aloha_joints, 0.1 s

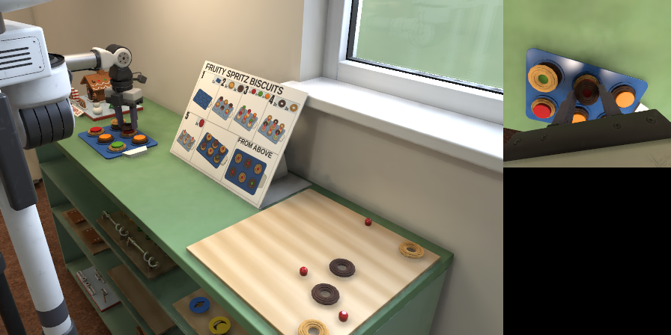R joints -87 91 92 94 90 88 153, 656 348 48, 0 1 -100, 33 -94 -1, 42. Torso joints 617. Camera -80 -787 560, 69 56 -46, 64 -77 0
[-1.517, 1.589, 1.605, 1.648, 1.564, 1.535, 2.674, 0.39, 0.617]

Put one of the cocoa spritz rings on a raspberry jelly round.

[-1.517, 1.584, 1.612, 1.648, 1.570, 1.528, 2.674, 0.37, 0.617]
